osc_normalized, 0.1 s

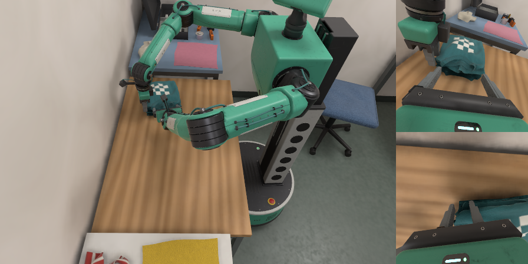R 663 -45 61, 4 0 -100, 20 -98 0, 36. L 553 13 101, 17 -86 -48, -98 -20 1, 100. Base. Camera 499 923 999, -8 -64 -76, -100 6 5

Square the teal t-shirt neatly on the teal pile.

[0.005, -0.008, -0.002, -0.030, -0.007, 0.000, 0.57, 0.000, 0.000, 0.000, 0.000, 0.000, 0.000, -0.82, 0.000, 0.000, 0.000]
